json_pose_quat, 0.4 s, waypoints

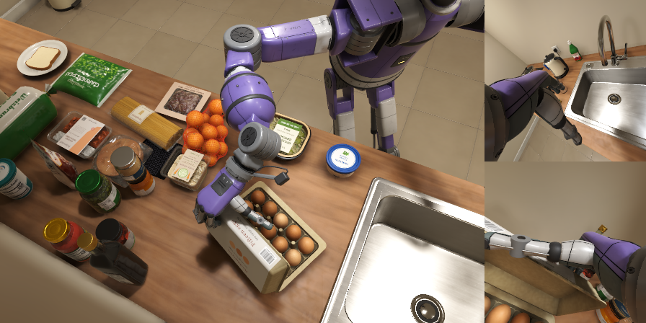R 389 -698 175, 13 -28 -95, 37 -88 31, 36, tips 116 -9 51, 20 42 116, 5 43 114, -11 42 111. L 529 -32 364, 0 0 -100, -100 0 0, 96, tips 15 12 123, 21 -106 124, 4 -106 125, -13 -107 122. Camera 691 -668 918, -51 9 -86, 30 95 -8
{"right": {"position": [0.389, -0.698, 0.175], "rotation": [0.153, 0.968, 0.197, 0.035], "gripper": 0.036, "thumb": [0.116, -0.009, 0.051], "index": [0.020, 0.042, 0.116], "middle": [0.005, 0.043, 0.114], "ring": [-0.011, 0.042, 0.111]}, "left": {"position": [0.529, -0.032, 0.364], "rotation": [0.000, -0.707, 0.707, 0.000], "gripper": 0.096, "thumb": [0.015, 0.012, 0.123], "index": [0.021, -0.106, 0.124], "middle": [0.004, -0.106, 0.125], "ring": [-0.013, -0.107, 0.122]}}

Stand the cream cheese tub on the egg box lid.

{"right": {"position": [0.353, -0.615, 0.155], "rotation": [0.125, 0.988, 0.089, 0.014], "middle": [0.005, 0.042, 0.114]}, "left": {"position": [0.529, -0.031, 0.363]}}
